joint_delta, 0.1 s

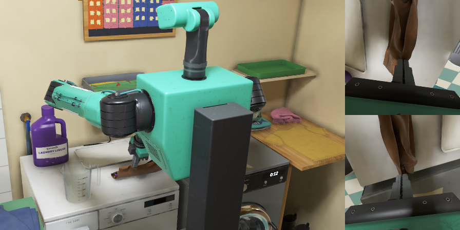R joints 53 40 -85 120 38 -85 -8, 470 -128 92, 30 1 -95, 95 0 30, 2. L joints 84 13 -119 111 54 -73 20, 468 11 91, 31 6 -95, -95 2 -31, 1. Torso joints 802. Base. Camera -1005 691 991, 80 -47 -38, -49 -87 5

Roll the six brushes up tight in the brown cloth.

R499502500504496501503502 L501498500503495496505502
